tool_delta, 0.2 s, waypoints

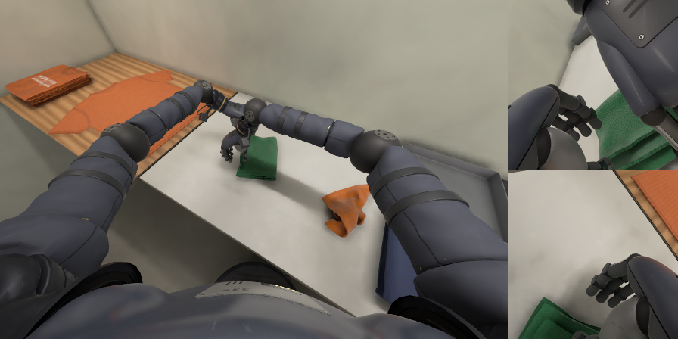R -67 511 417, 17 99 -3, -97 17 16, 43, tips 15 18 124, 21 76 125, 4 76 126, -13 77 122, -28 78 110. L -28 483 543, 27 96 6, -95 26 16, 34, tips 15 -22 124, 22 -72 126, 4 -71 125, -13 -72 121, -27 -73 109. Base. Head 6 54. Camera 563, 0 81 58, 100 0 0

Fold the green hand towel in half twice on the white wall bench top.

R501498500498500500501t500500500i500500500m500500500r500500500l500500500 L500501504494500500510t500505500i499495500m500495500r500495500l500495500 B500500500
